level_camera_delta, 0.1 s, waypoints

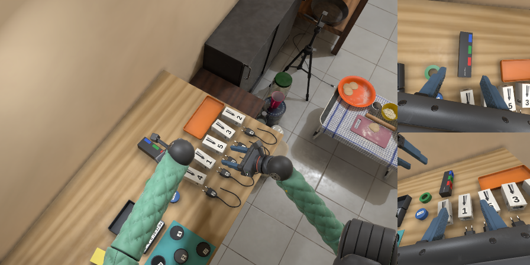R 174 1267 560, -77 47 42, 51 7 86, 62. L -65 1230 547, -27 88 38, 73 -7 68, 66. Camera 1411, 4 89 46, 100 -5 0

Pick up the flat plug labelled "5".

R519546472502501493500 L511558512500488508500
